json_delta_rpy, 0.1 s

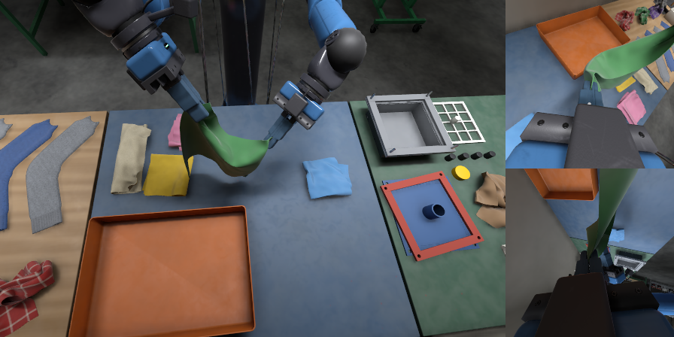R 487 -68 364, 35 54 -76, -89 -5 -45, 6. L 487 73 264, 52 -56 -65, -66 -74 11, 2. Base. Camera 738 10 704, -39 5 -92, 0 100 6

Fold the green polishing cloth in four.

{"right": {"position": {"x": 0.0, "y": -1.8, "z": -3.5}, "rotation": {"roll": -2.0, "pitch": -1.6, "yaw": 2.7}}, "left": {"position": {"x": 0.7, "y": 1.5, "z": 7.8}, "rotation": {"roll": 0.1, "pitch": 2.4, "yaw": 2.6}, "grip": 0.00}}
